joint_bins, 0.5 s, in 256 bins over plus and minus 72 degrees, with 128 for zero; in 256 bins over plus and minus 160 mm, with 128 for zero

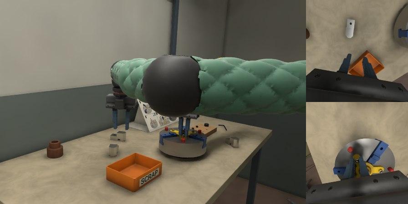R joints 72 15 -76 101 -107 101 161, 691 139 107, 0 0 -100, 98 20 0, 14. L joints 91 52 -94 92 90 -87 -19, 850 351 150, 0 0 -100, -87 -50 0, 35. Torso joints 688. Base. Camera 208 1048 451, 57 -80 -21, -81 -59 5

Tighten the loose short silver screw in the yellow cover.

130 128 126 128 130 126 103 47 128 128 128 128 128 128 128 80 128 128 128 128
